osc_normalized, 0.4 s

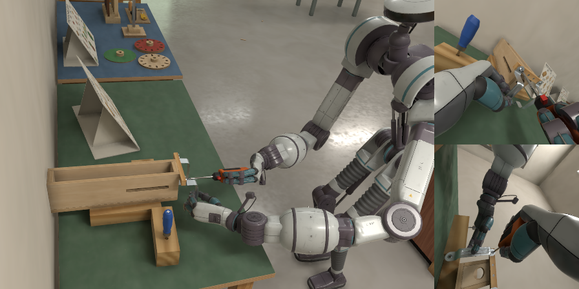R 760 207 967, 100 5 -5, -2 87 49, 35, tips 21 32 153, 30 87 154, 6 88 154. L 858 221 895, 10 -95 -30, -99 -10 -2, 1, tips 22 -46 153, 30 -68 155, 7 -68 155. Base. Camera 1146 1197 1888, -26 -76 -60, -97 23 13

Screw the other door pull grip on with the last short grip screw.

[-0.031, -0.004, -0.001, 0.000, 0.000, 0.000, 0.65, 0.000, 0.000, 0.000, 0.000, 0.000, 0.000, 0.000, 0.000, 0.000, 0.000, 0.000, 0.000, 0.000, 0.000, 0.000, 1.00, 0.000, 0.000, 0.000, 0.000, 0.000, 0.000, 0.000, 0.000, 0.000, 0.000, 0.000, 0.000]
